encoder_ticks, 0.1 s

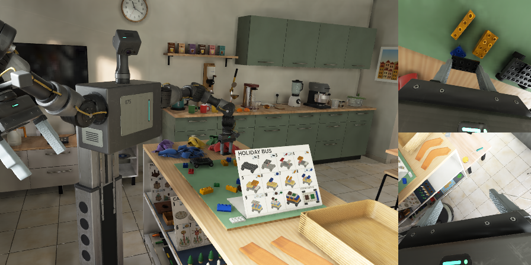R joints -6 122 1 66 -64 54 68, 456 -671 490, 49 27 -83, 40 -91 -6, 110. L joints 83 95 -109 80 -64 5 -135, 258 738 79, 0 1 -100, -51 -86 -1, 56. Torso joints 835. Base. Camera 975 -1013 702, -45 85 -26, 88 48 5
1980,3441,2064,2802,1315,2667,2816,110,2994,3130,809,2956,1315,2100,510,56,835,0,0,2048

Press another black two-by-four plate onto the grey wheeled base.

1979,3441,2064,2802,1316,2667,2817,110,3053,3214,766,3093,1303,2045,521,47,835,0,0,2048
